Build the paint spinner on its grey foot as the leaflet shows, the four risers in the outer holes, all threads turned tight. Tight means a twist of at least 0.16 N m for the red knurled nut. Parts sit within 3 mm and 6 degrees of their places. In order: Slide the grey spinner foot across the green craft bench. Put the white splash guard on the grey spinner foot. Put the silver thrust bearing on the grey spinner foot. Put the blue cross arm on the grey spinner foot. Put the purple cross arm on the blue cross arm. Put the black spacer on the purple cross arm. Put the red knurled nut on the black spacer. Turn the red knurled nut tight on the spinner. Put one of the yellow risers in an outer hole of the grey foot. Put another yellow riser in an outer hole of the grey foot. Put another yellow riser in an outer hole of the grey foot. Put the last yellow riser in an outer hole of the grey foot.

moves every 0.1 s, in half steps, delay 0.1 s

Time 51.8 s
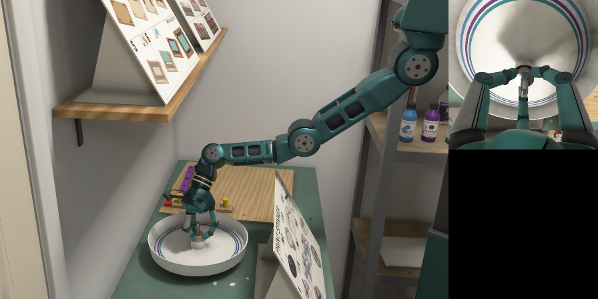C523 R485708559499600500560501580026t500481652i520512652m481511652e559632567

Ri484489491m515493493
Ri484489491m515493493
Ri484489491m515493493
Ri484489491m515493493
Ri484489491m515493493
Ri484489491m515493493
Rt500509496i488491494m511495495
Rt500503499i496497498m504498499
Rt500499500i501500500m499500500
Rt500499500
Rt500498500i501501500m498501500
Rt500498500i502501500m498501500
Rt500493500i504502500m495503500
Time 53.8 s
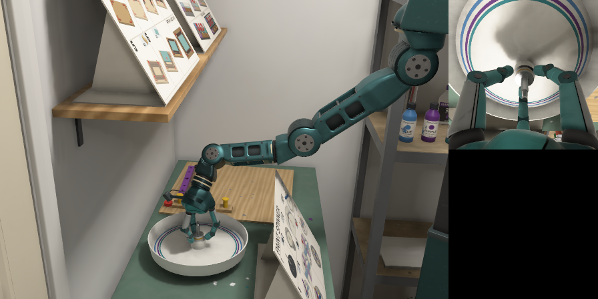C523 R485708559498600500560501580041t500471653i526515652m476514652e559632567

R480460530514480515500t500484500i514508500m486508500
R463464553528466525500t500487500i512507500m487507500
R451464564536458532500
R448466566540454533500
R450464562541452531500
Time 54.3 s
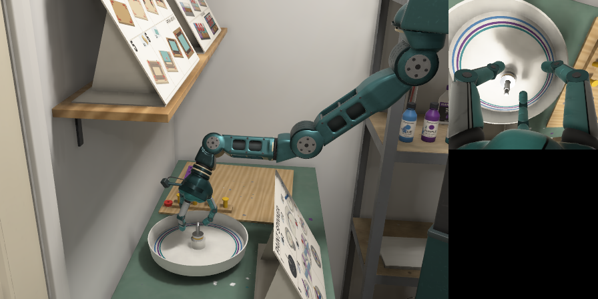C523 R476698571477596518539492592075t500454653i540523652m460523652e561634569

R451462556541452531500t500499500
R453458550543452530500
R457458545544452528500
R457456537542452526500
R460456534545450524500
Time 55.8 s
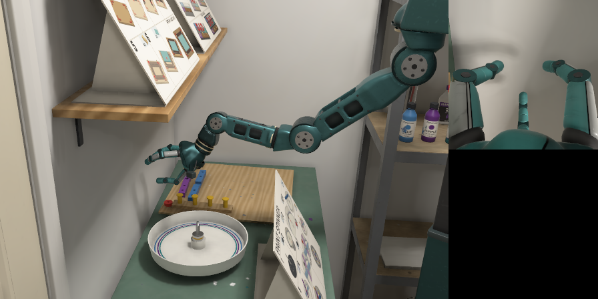C523 R450666591405533501468407517077t500453653i540523652m459524652e563633577

R509492497549448505500
R513496498549448503500
R518502501548448500500
R524508505549450498500
R529514507549450496500
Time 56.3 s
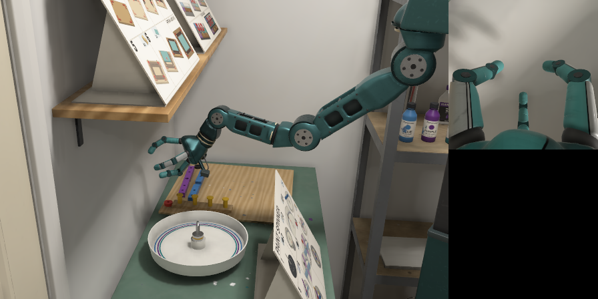C523 R453665590411536471476411461077t500453653i540523652m459524652e563633580

R534516511548450494500
R536520518549448492500
R539522523549448492500
R543524530549450490500
R546524535548452488500
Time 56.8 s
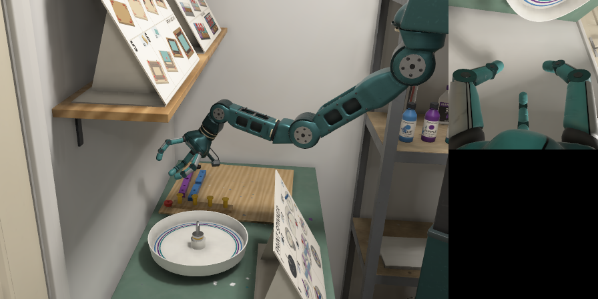C523 R463670593432558455501439421077t500453653i540523652m459524652e563632583

R548524542549452484500
R548522546547450483500
R551520553546452481500
R551520560546452479500
R551516564547452477500
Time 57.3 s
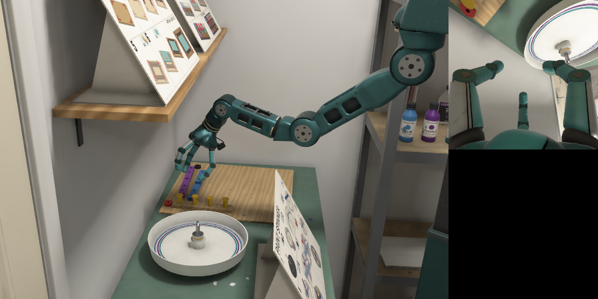C523 R476677605462584462534474410077t500453653i540523652m459524652e564632586

R552512568547454477500
R551506572545456476500
R548504569541458475500
R535502555531468480500
R524502539521480486500
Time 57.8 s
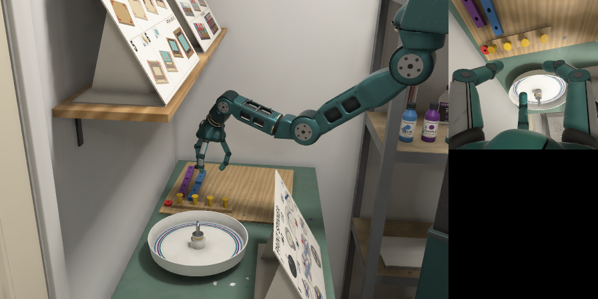C523 R491680624493599491566497425077t500453653i540523652m459524652e565632588

R511500518511490493500
R505500506
hold
hold
hold
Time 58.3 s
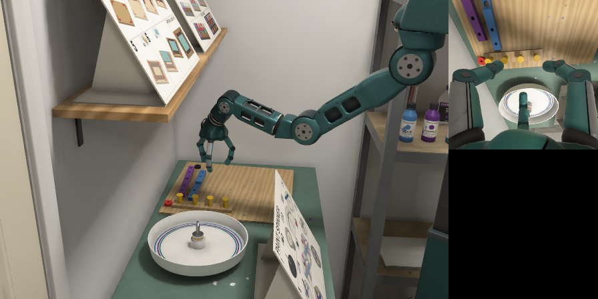C523 R494680629500600500573500432077t500453653i540523652m459524652e566632589

R500508500e498506499
R498522499e498520499
R498538499e500536500
R500548500e500544500
R500552500e500544500
R500548500e500542500
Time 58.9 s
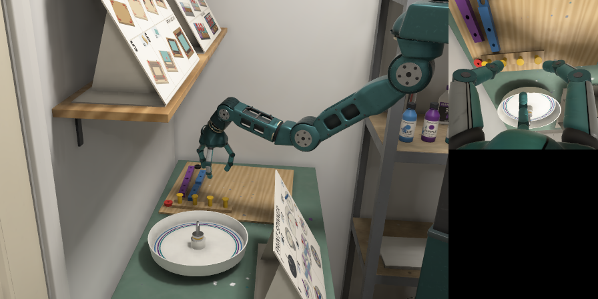C523 R494688629500600500573500432077t500453653i540523652m459524652e566638589

R500542500e500542500
R500540500e500542500
R500540500e500542500
R500542500e500542500
R500542500e500542500
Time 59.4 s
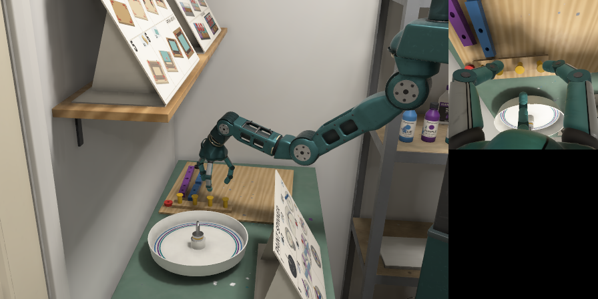C523 R494700629500600500573500432077t500453653i540523652m459524652e566650588

R500536500e500542500
R500524500e498538499
R500510500
hold
hold
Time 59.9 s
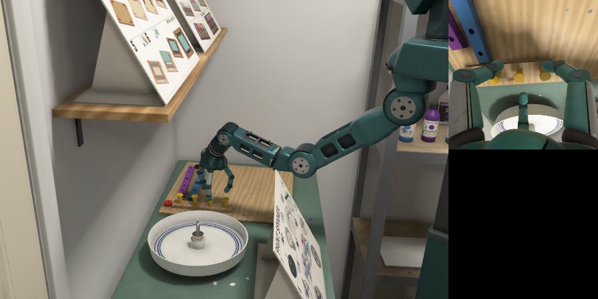C523 R494707629500600500573500432077t500453653i540523652m459524652e566659589

hold
hold
hold
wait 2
R500512500
R500526500500498500500
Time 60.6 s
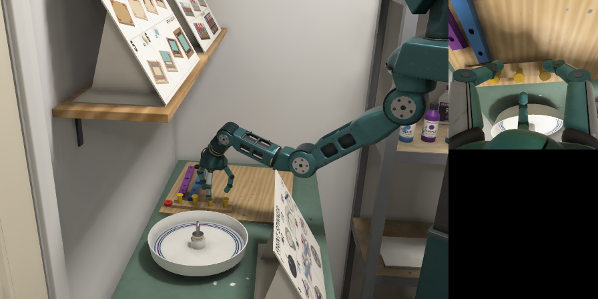C523 R494707629500600500573500432077t500453653i540523652m459524652e566659589

R500538500
R502542501
R502538501
R500528500
R500518500
